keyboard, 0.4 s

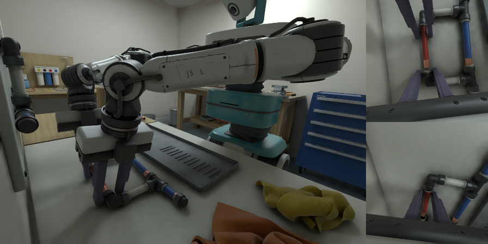R -225 265 408, 22 94 -26, 77 0 64, 26. L -151 263 321, -24 96 13, 72 8 69, 35. Base. Camera 282, 1 27 96, 100 -5 0

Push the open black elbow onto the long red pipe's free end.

R> x26 L> x35
